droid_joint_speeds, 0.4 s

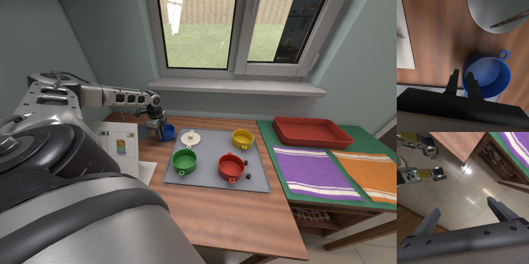R joints 136 62 -122 128 -68 86 -31, 330 -240 1075, 0 0 -100, 100 0 0, 110. L joints 98 89 -123 82 94 -65 -66, 331 573 856, 0 0 -100, 85 52 0, 20. Torso joints 438. Base. Head 45 40. Camera 100 60 1321, 54 54 -64, 71 -71 0

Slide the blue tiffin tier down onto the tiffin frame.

[0.00, 0.00, 0.00, 0.00, 0.00, 0.00, 0.00, 0.00, -0.10, -0.07, -0.05, -0.06, 0.06, 0.14, -0.02, 0.82, 0.000, 0.000, 0.000, 0.000, 0.00, 0.00]
